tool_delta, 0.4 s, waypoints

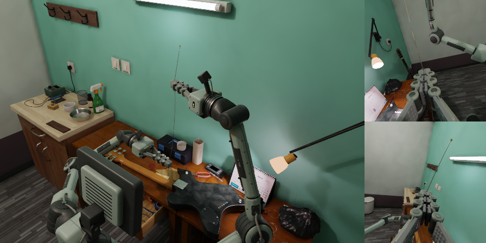R -10 322 755, -62 0 79, 79 0 62, 0. L -39 673 791, 79 11 -60, -61 -1 -79, 0. Camera 1788, 2 52 86, 100 -3 0

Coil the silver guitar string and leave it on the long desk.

R498513503500497511500 L502501500500500497500
